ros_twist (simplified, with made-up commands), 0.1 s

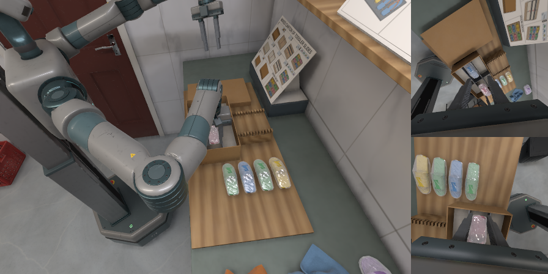R 464 -459 976, 1 0 -100, -86 51 -1, 42. L 694 -164 1189, -14 -37 -92, 61 -77 21, 48. Base. Camera 169 -900 1631, 33 56 -76, 81 -58 -8

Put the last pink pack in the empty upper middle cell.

right_twist: {linear: {x: 0.000, y: 0.000, z: 0.000}, angular: {x: 0.00, y: 0.00, z: 0.00}}
right_gripper: {position: 0.037}
left_twist: {linear: {x: 0.000, y: 0.000, z: 0.000}, angular: {x: 0.00, y: 0.00, z: 0.00}}
left_gripper: {position: 0.048}
cmd_vel: {linear: {x: 0.000, y: 0.000}, angular: {z: 0.00}}
